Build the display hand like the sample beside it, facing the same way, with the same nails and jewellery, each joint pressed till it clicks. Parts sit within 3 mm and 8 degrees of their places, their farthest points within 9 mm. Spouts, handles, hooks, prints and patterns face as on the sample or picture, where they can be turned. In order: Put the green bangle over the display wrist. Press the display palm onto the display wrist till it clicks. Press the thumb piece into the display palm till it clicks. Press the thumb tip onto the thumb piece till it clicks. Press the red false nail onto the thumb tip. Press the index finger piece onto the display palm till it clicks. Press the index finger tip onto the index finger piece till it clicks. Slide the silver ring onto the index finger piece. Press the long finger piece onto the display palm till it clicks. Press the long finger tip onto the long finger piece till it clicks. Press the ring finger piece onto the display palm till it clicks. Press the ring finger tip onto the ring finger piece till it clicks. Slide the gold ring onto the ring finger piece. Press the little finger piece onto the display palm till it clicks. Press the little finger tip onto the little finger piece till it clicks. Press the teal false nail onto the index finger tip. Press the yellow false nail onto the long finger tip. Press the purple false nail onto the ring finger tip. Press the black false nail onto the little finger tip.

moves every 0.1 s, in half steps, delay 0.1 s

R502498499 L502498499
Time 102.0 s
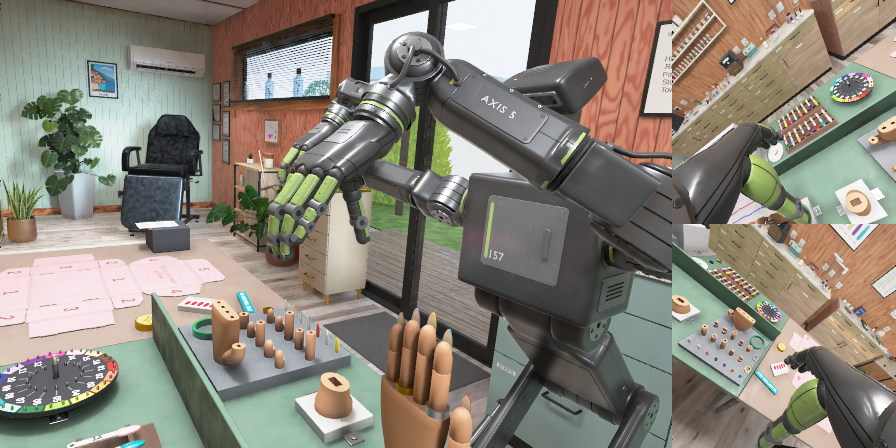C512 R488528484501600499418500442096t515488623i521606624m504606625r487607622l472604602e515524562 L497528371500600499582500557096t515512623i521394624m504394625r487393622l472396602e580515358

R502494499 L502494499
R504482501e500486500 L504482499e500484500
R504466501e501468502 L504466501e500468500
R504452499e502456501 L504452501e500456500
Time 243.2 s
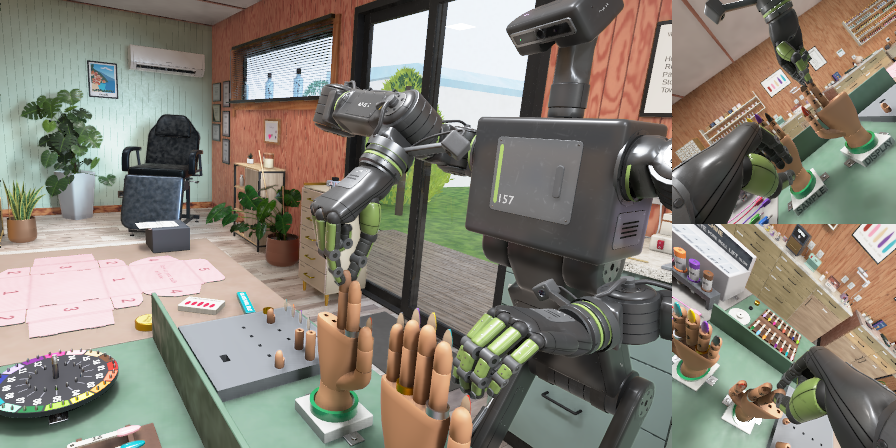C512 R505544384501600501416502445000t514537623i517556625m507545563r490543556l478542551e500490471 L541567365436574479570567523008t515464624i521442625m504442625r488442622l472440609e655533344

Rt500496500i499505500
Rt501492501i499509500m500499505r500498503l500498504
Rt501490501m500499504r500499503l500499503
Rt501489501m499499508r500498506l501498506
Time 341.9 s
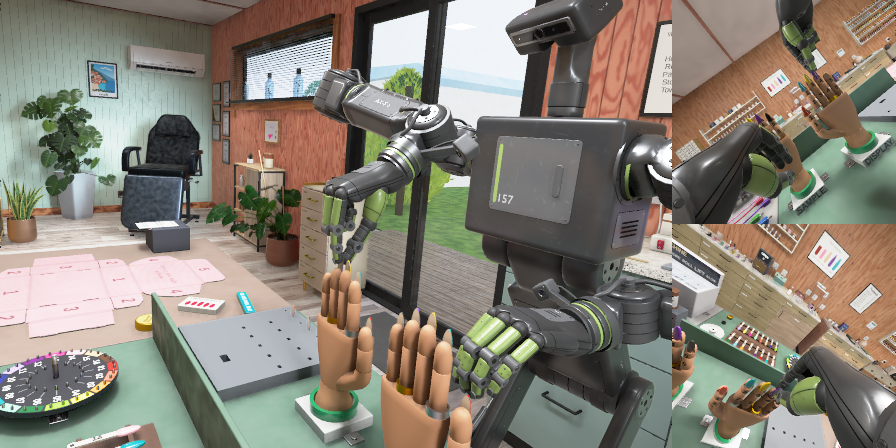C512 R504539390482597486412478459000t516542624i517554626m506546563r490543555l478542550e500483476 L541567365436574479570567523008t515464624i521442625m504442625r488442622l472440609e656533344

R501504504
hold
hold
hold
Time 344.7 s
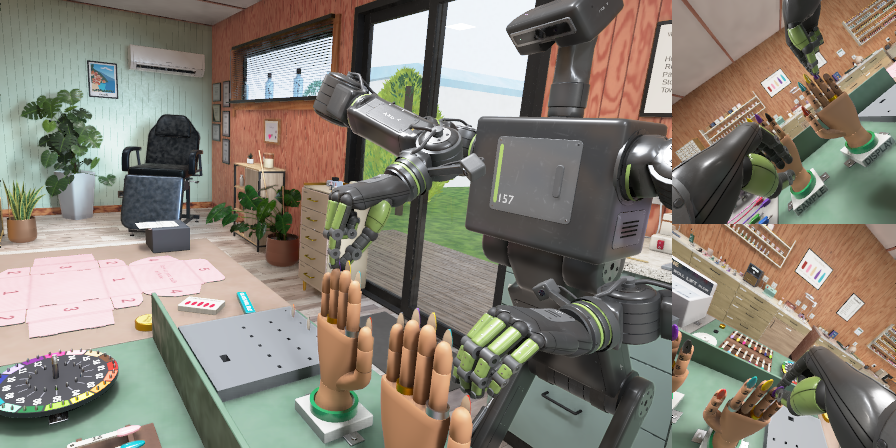C512 R503542390472594479414465462000t514543623i516557626m506546563r490543556l478542551e500484475 L541567365436574479570567523008t515464624i521442625m504442625r488442622l472440609e655533344

Rt500492500i499506499m500500502r500499502l500500501
Rt500489500i499506499m500498506r500496504l501497503
Rt501492501m500499504r500499505l501499503
R501496502i500500501m500499506r500499503l501498505
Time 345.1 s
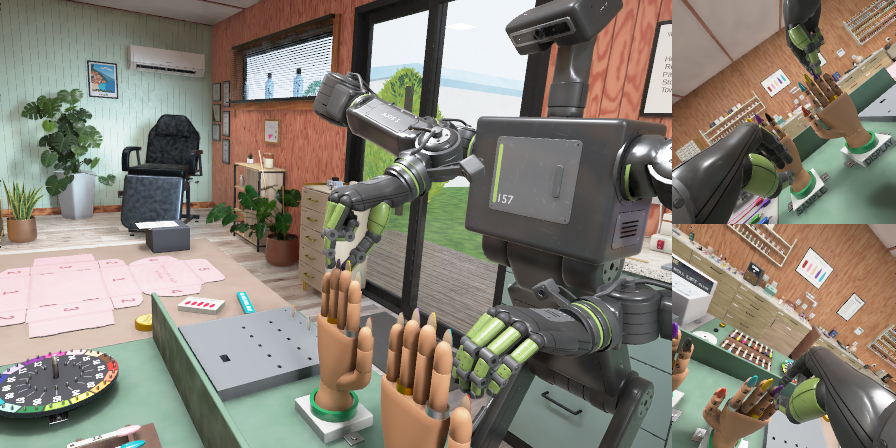C512 R503542391472594479414466462004t514534623i515563625m506544567r490540559l478540553e500484474 L541567365436574479570567523008t515464624i521442625m504442625r488442622l472440609e655533344

Ri500498501m500501504r500501504
Rr500500504l501499504
Rm500500502l500500502
R501496502m500500502r500500502l500500502
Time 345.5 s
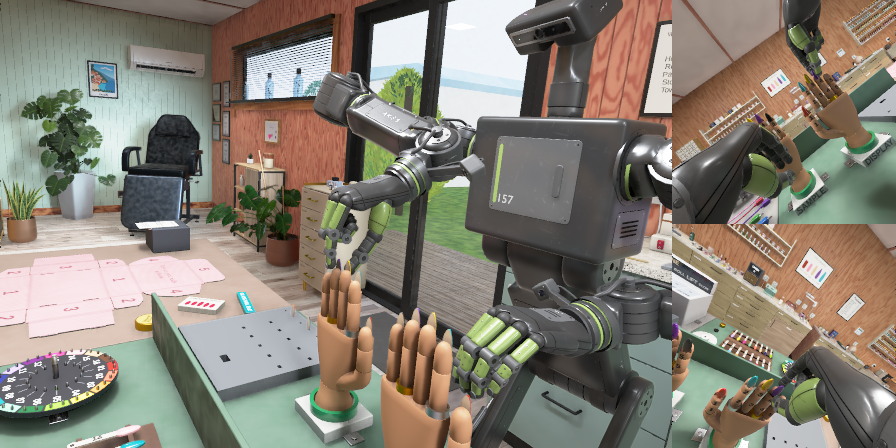C512 R503542391472594479414466462006t515532624i515561626m506545571r490541564l479539559e500484474 L541567365436574479570567523008t515464624i521442625m504442625r488442622l472440609e656533344

Rr500500502
Rm500500502r500499501
Rr500499501
Rm500499501
R499492502t500499500i500501500
R499480502
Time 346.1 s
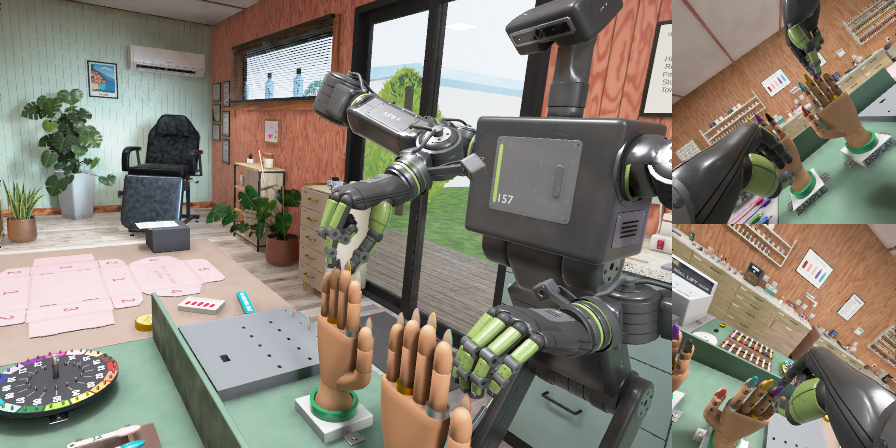C512 R503542390472594479414466462006t515532624i515561626m506544574r490540566l478539560e500484474 L541567365436574479570567523008t515464624i521442625m504442625r488442622l472440609e656533344

R500470506
R498466514501500498500e502478515
R496478524503500497500
R491502533503500495500
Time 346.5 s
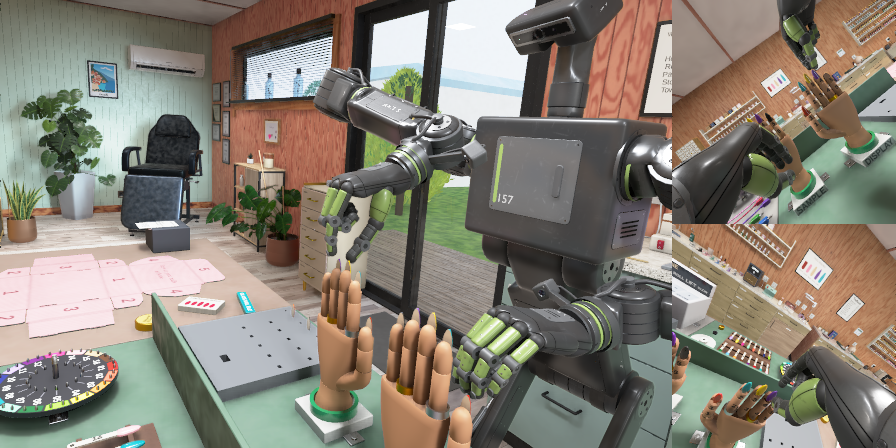C512 R503537391472594480414466462007t515531624i515562626m506544574r490540566l478539560e500481476 L541567365436574479570567523008t515464624i521442625m504442625r488442622l472440609e656533344

R488526544504500493500
R487544559506498491500
R484552568507498489500e476524558
R483556572507498489500e480522561
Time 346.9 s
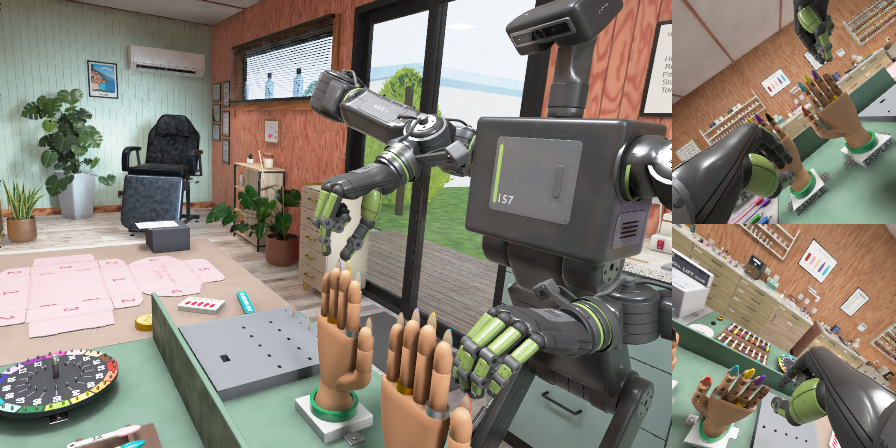C512 R501541400477596483413472460007t515531624i515562626m506544574r490540566l478539560e497483484 L541567365436574479570567523008t515464624i521442625m504442625r488442622l472440609e656533344

R483556572507498489500e484522562
R484556574509500490500
R483556572509500490500
R483556572509498488500
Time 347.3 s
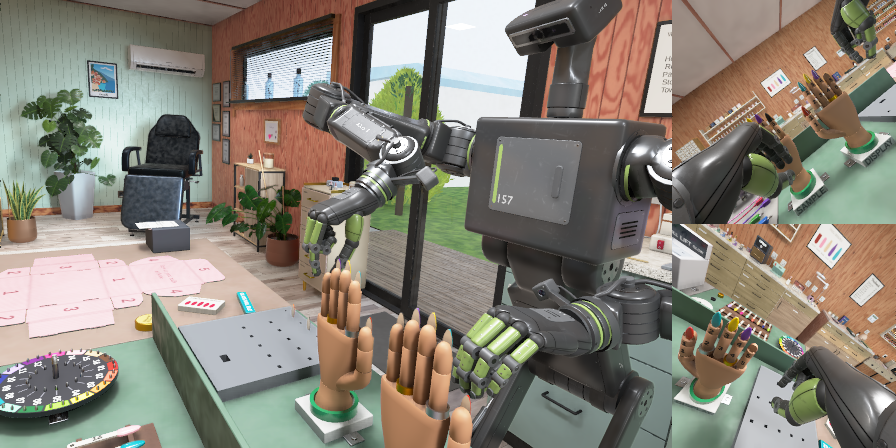C512 R497554416485598488411481458007t515531624i515562626m506544574r490540566l478539560e493488498 L541567365436574479570567523008t515464624i521442625m504442625r488442622l472440609e656533344

R483556572509498488500
R483556572507498489500e501524568
R484554570507500489500e503522565
R484550568509500490500e506524564
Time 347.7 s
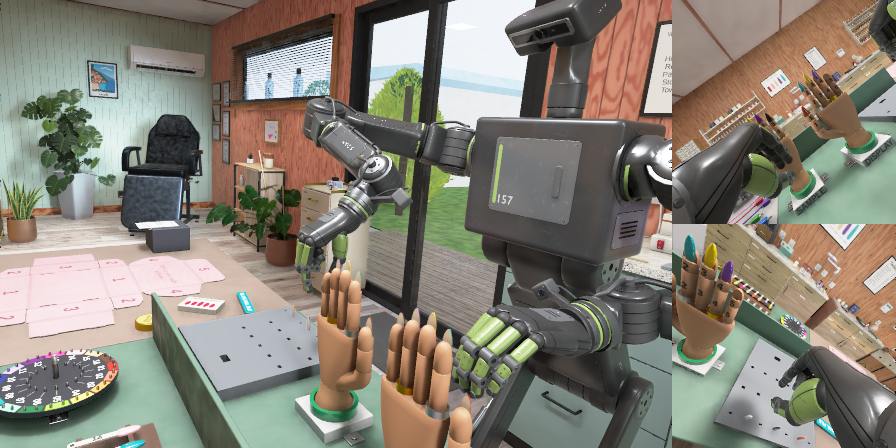C512 R493568433494600495411492456007t515531624i515562626m506544574r490540566l478539560e492496516 L541567365436574479570567523008t515464624i521442625m504442625r488442622l472440609e656533344

R487546557506498491500e508522550
R491544543505498495500e505520536
R495540526503500497500e501516513
R497544512
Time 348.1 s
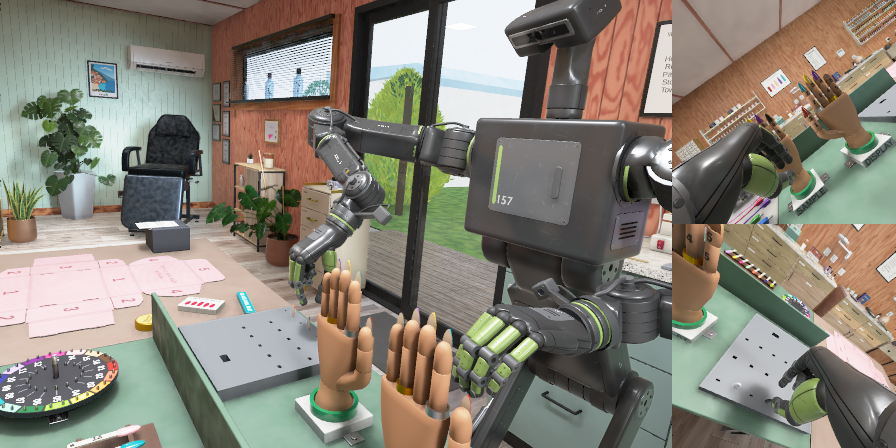C512 R491577443499600499411499455007t515531624i515562626m506544574r490540566l478539560e493499524 L541566365436574479570567523008t515464624i521442625m504442625r488442622l472440609e656533344

R499540504
R501530502
R502514501
hold
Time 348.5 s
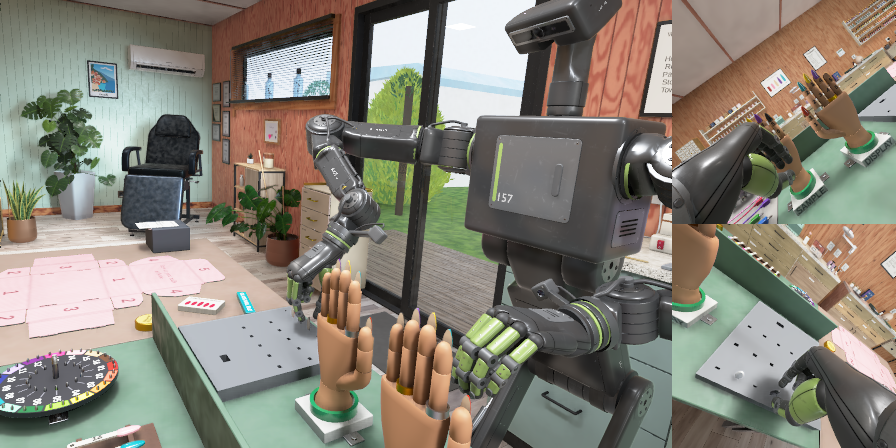C512 R491585444500600500411500455007t515531624i515562626m506544574r490540566l478539560e492503523 L541567365436574479570567523008t515464624i521442625m504442625r488442622l472440609e656533344

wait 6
R502498501
hold
R502500501
hold
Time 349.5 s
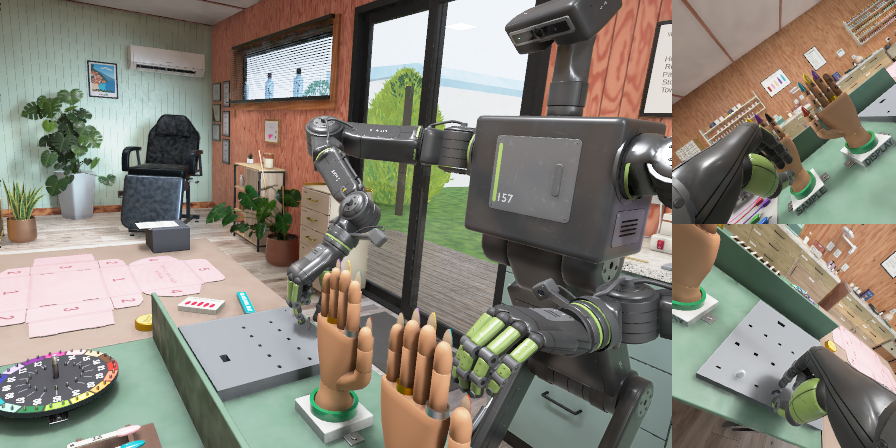C512 R491586444500600500411500455007t515531624i515562626m506544574r490540566l478539560e492504523 L541567365436574479570567523008t515464624i521442625m504442625r488442622l472440609e656533344

hold
Rt500505500i501494500
hold
Rt500505500i501493500
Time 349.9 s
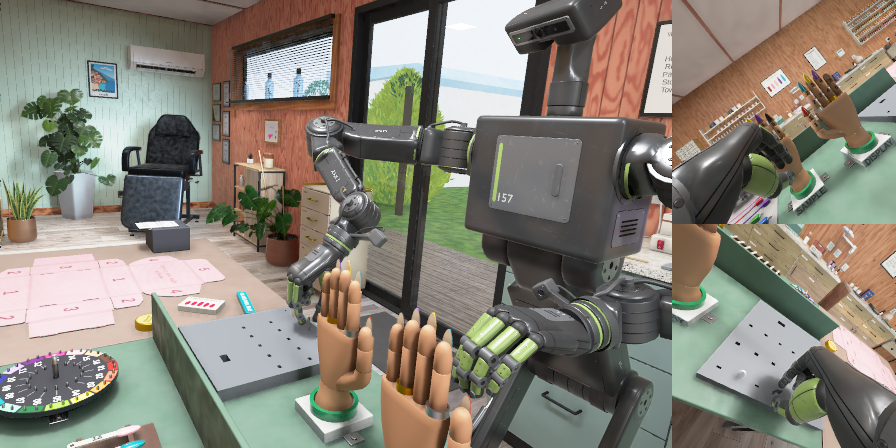C512 R491586444500600500411500455003t515533624i516559626m506544574r490540566l478539560e492504523 L541567365436574479570567523008t515464624i521442625m504442625r488442622l472440609e656533344

Rt500505500i501493499
Rt500504500
Rt500504500
Rt500503499i500497499
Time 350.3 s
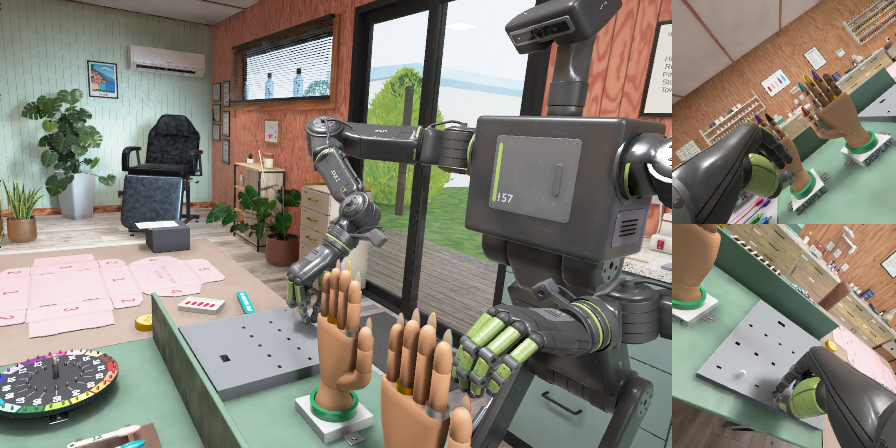C512 R491586444500600500411500455000t515538625i517553626m506544574r490540566l478539560e492504523 L541567365436574479570567523008t515464624i521442625m504442625r488442622l472440609e656533344

Rt501507497i501492497m500500498r500501498l501500498
Rt501510496i502488496m500500497r500500497
Rt501510496m500500497r500500497l501500497
R501494502i502489496m500500497r500500497
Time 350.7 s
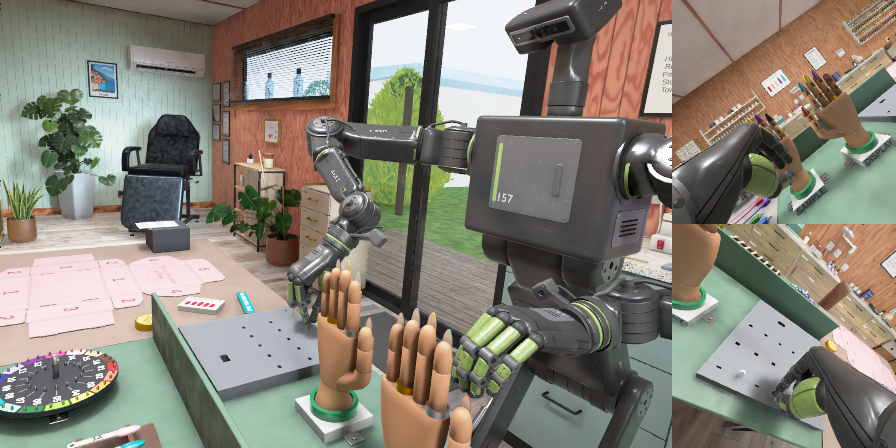C512 R491586444500600500411500455000t515539624i517552626m506544572r490540564l479539558e492504523 L541567365436574479570567523008t515464624i521442625m504442625r488442622l472440609e656533344

R501484502t501510496m500500497r500500497l501500497
R502470501m500500497r500500497
R504454491m500500497r500500497l500500498
R506444479499500502500t501511497m500500497r500500497l500500498e499470487
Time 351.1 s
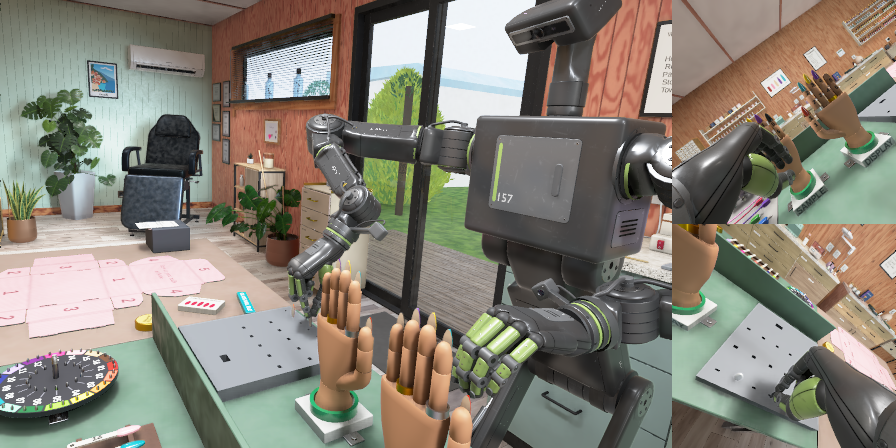C512 R491582444500600500411500455000t515539624i518551625m506544568r491540560l480539555e493503524 L541567365436574479570567523008t515464624i521442625m504442625r488442622l472440609e656533344

R511438459497500505500e497464466
R515436444496500507500m500500497r499501498l500501498
R518432432496502507500
R518430426496502507500
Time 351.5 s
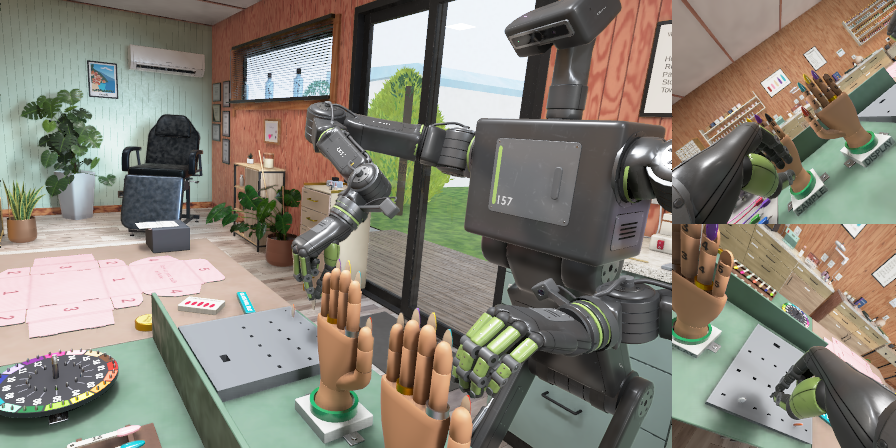C512 R493569434496600497411495456000t515539624i518551625m506544565r490540558l479540552e492496517 L541567365436574479570567523008t515464624i521442625m504442625r488442622l472440609e656534344

R518428424494500507500t502510496m500501499r500501499l500501499
R518426424494500509500e509456426
R519426427494500509500
R518426426494500509500r500502499l500501499
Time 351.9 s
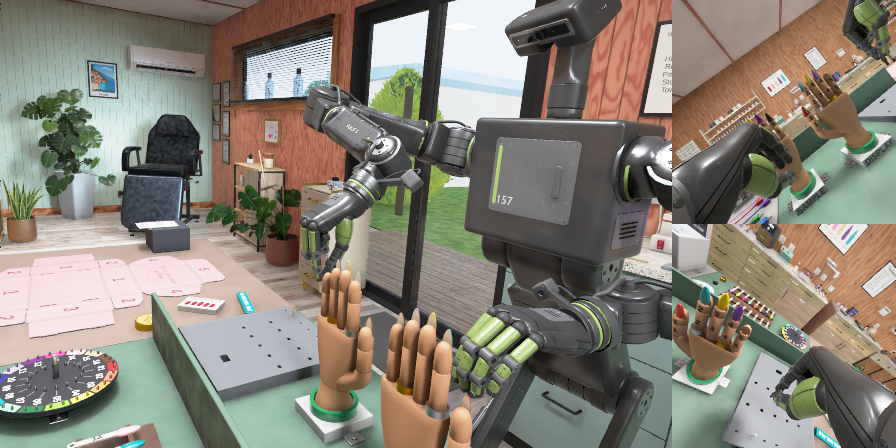C512 R496554417490599493411489457000t515539624i518551625m506545563r490541556l478541551e493488502 L541566365436574479570567523008t515464624i521442625m504442625r488442622l472440609e656533344

R518428426494502509500
R516430430494502507500
R515442442496500507500
R511458457497500505500e518478461
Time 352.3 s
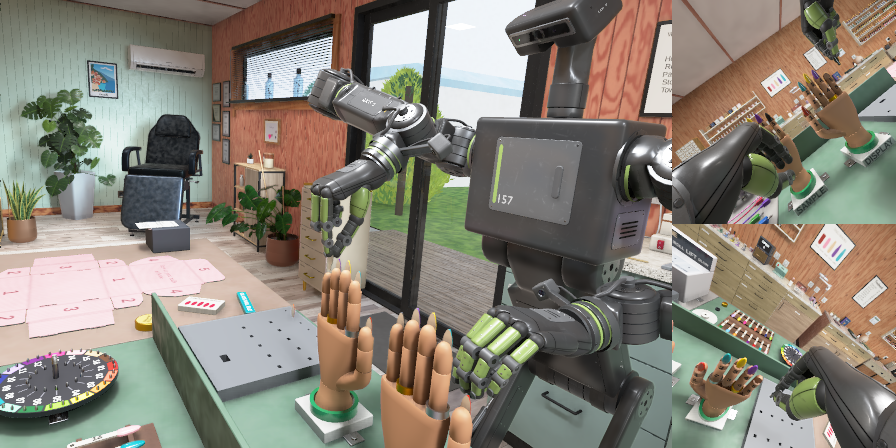C512 R500539401485598490411482458000t515539624i518551625m506545563r490543556l478542550e496481488 L541567365436574479570567523008t515464624i521442625m504442625r488442622l472440609e656533344

R507488473497500503500e512490472
R504514486
R502524494
R500520500
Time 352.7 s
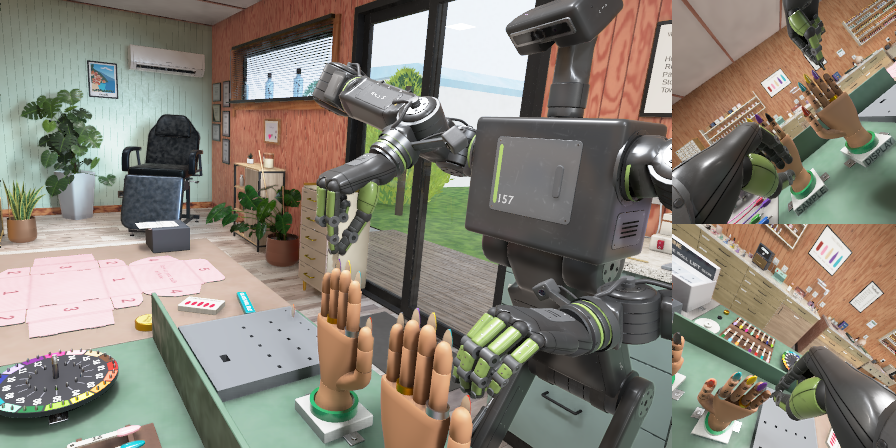C512 R501538395483598489411480458000t515539624i518551625m506545563r490543556l478542550e499479481 L541567365436574479570567523008t515464624i521442625m504442625r488442622l472440609e656533344

R501512502
hold
hold
hold
hold
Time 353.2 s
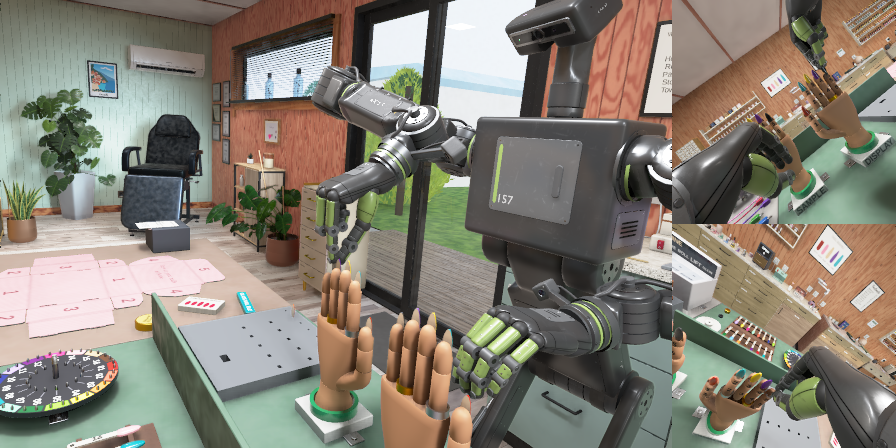C512 R501541395483598489412480458000t515539624i518551625m506545563r490543556l478542550e499481480 L541567365436574479570567523008t515464624i521442625m504442625r488442622l472440609e656533344

R499498504
hold
R498498506
hold
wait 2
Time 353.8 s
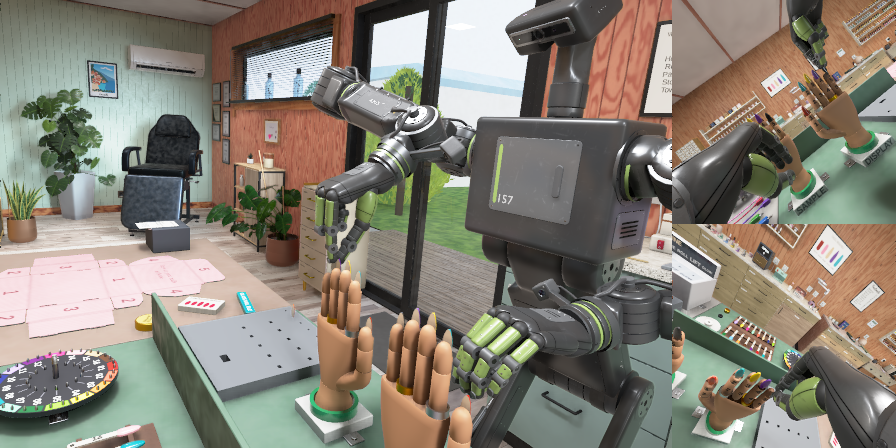C512 R501541396483598489412480458000t515539624i518551625m506545563r490543556l478542550e499481481 L541567365436574479570567523008t515464624i521442625m504442625r488442622l472440609e656533344

R498498501
R496500501501502498500
R496500499501502496500
R496500499501502496500t503510497
R498502499
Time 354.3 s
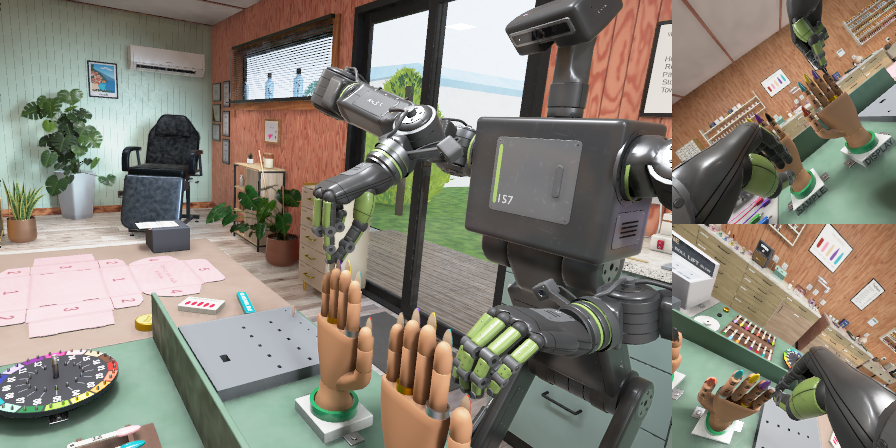C512 R500541395484598489411481459000t515539624i518551625m506545563r490543556l478542550e499481480 L541567365436574479570567523008t515464624i521442625m504442625r488442622l472440609e656533344

R498504499501500498500
hold
hold
hold
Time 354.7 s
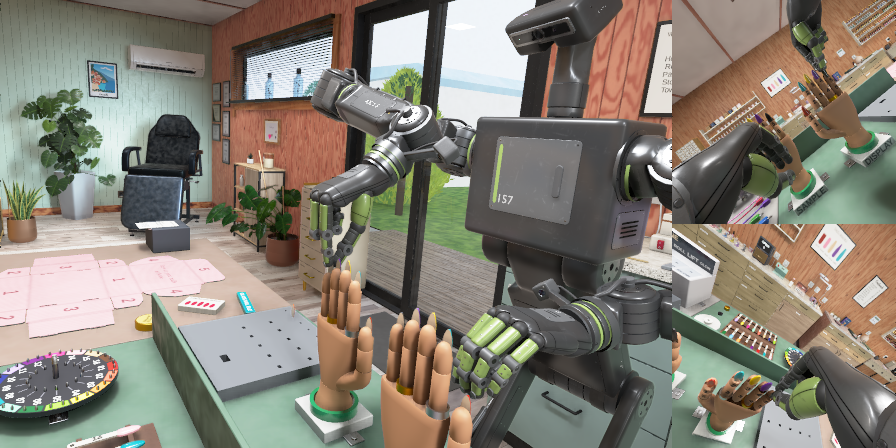C512 R500542394486598490410483459000t516539624i518551625m506545563r490543556l478542550e498482480 L541567365436574479570567523008t515464624i521442625m504442625r488442622l472440609e656533344

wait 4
R501498502
hold
hold
R501500502
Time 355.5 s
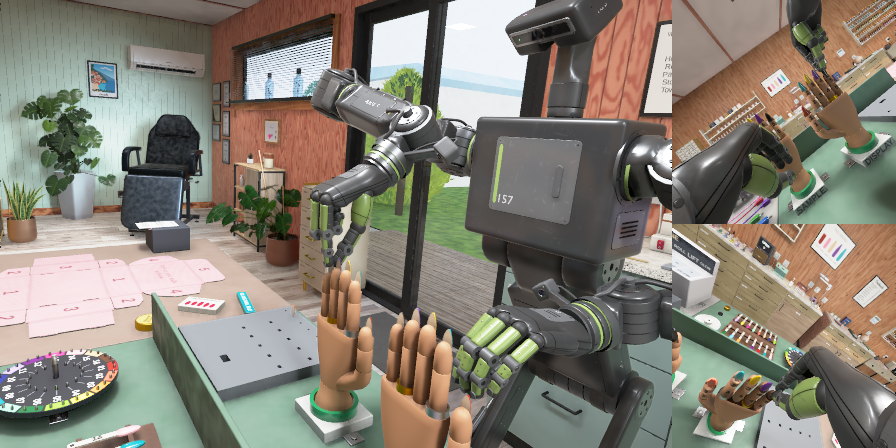C512 R500542394486598490410483459000t516539624i518551625m506545563r490543556l478542550e498482480 L541567365436574479570567523008t515464624i521442625m504442625r488442622l472440609e656533344

R501502504498502499500
R501506504
R499508504
hold
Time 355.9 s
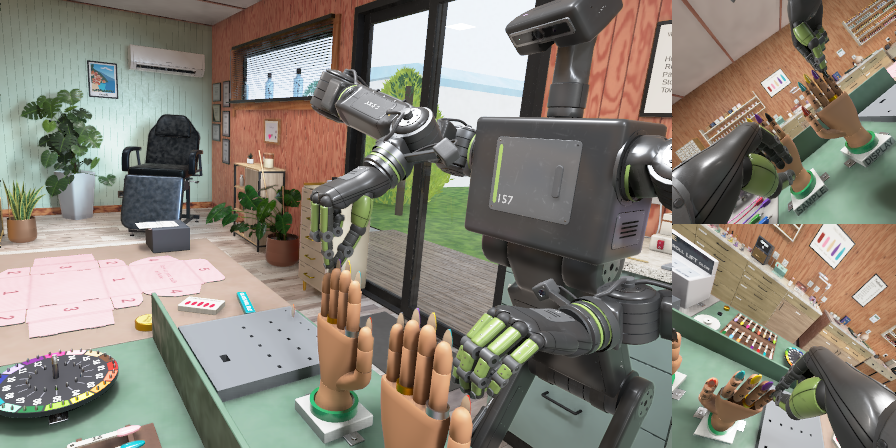C512 R500543395486598489410483460000t516539624i518551625m506545563r490543556l478542550e498482480 L541567365436574479570567523008t515464624i521442625m504442625r488442622l472440609e656533344

hold
hold
R501498502499500502500t503516494i502484493l500500501
R501498502497500503500t503521492i503479490
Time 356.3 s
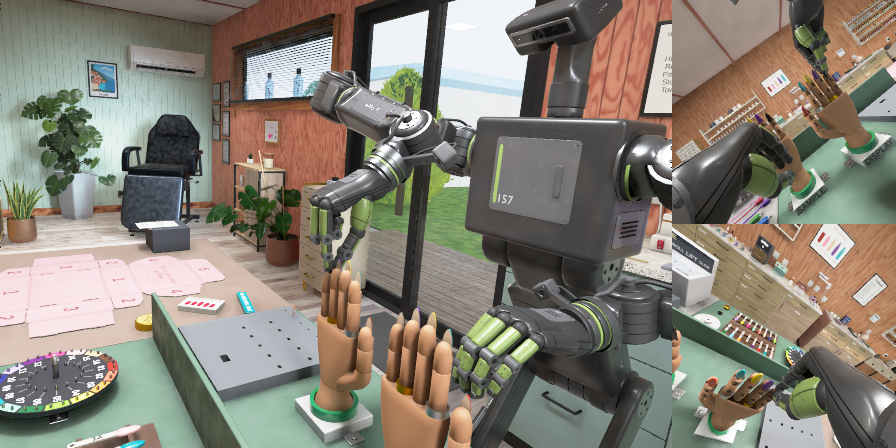C512 R500543395485598489410482460000t516539624i517551625m506545563r490543556l478542551e498483480 L541567365436574479570567523008t515464624i521442625m504442625r488442622l472440609e656533344

R501500502497500505500t504521491
R501500504497500505500t504521491i504479490
R501500504497500505500l501500500
R499498504497502505500
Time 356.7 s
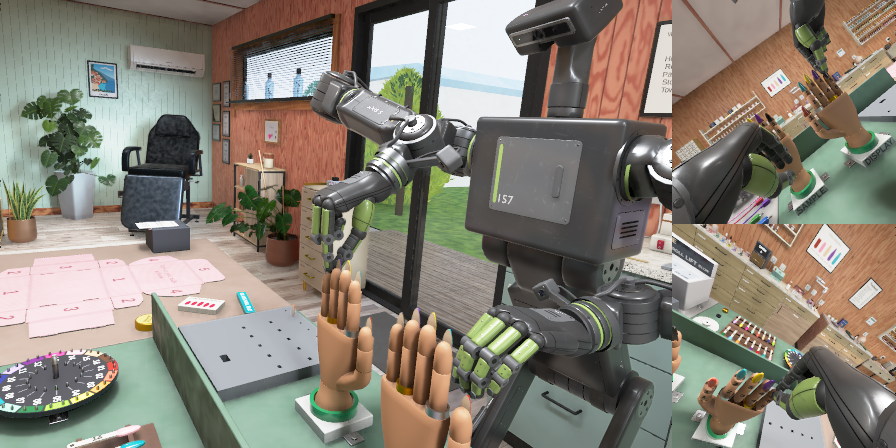C512 R500544394482598487411479460000t516540624i517551625m506545563r490543556l478542551e498483479 L541567365436574479570567523008t515464624i521442625m504442625r488442622l472440609e656533344

R499498502497502505500
R501500502497500505500
R501500502497500505500
R499500504497500505500
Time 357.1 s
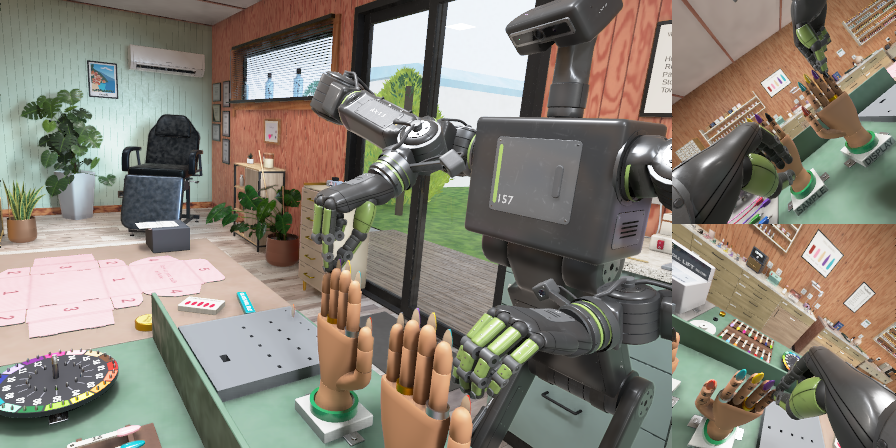C512 R500544394479596485411474461000t516540624i517551625m506545563r490543556l478542551e498483479 L541567365436574479570567523008t515464624i521442625m504442625r488442622l472440609e656533344

R499498504496500507500e503496497
R499498504496502507500e503494495
R501498502497502505500
R501500502495500505500
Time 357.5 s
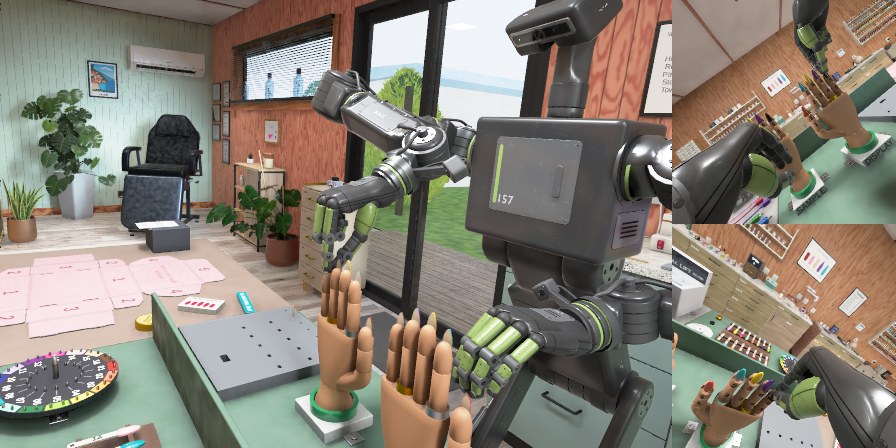C512 R500544395474595482413469463000t516540624i517551625m506545563r490543556l478542551e499483478 L541566365436574479570567523008t515464624i521442625m504442625r488442622l472440609e656533344

R499500502495500505500
R499500504497500505500
R499500502497500505500
R499500502497502505500
